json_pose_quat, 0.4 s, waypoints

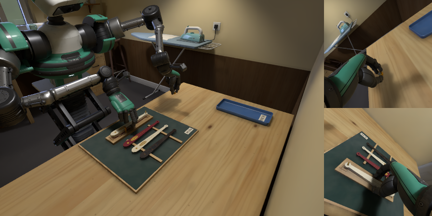R 471 2 50, 0 -1 -100, 100 -1 0, 28, tips 15 25 125, 24 68 126, 7 68 126, -10 41 65, -21 39 59. L 491 305 87, 0 2 -100, 14 -99 -2, 11, tips 15 -33 124, 24 -59 125, 6 -59 125, -10 -41 61, -21 -40 56. Base. Camera 981 -398 508, -54 66 -52, 78 63 -1
{"right": {"position": [0.471, 0.002, 0.050], "rotation": [0.004, 0.711, 0.704, -0.006], "gripper": 0.028, "thumb": [0.015, 0.025, 0.125], "index": [0.024, 0.068, 0.126], "middle": [0.007, 0.068, 0.126], "ring": [-0.010, 0.041, 0.065], "little": [-0.021, 0.039, 0.059]}, "left": {"position": [0.491, 0.305, 0.087], "rotation": [0.009, -0.997, -0.070, 0.000], "gripper": 0.011, "thumb": [0.015, -0.033, 0.124], "index": [0.024, -0.059, 0.125], "middle": [0.006, -0.059, 0.125], "ring": [-0.010, -0.041, 0.061], "little": [-0.021, -0.040, 0.056]}, "base": [0.000, 0.000, 0.000]}

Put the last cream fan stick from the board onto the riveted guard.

{"right": {"position": [0.470, 0.017, 0.069], "gripper": 0.021, "thumb": [0.015, 0.028, 0.125], "index": [0.024, 0.065, 0.125], "middle": [0.007, 0.066, 0.125], "ring": [-0.010, 0.041, 0.066], "little": [-0.021, 0.039, 0.060]}, "left": {"gripper": 0.000, "thumb": [0.015, -0.037, 0.123], "index": [0.023, -0.056, 0.125], "middle": [0.006, -0.058, 0.125], "little": [-0.021, -0.040, 0.055]}}
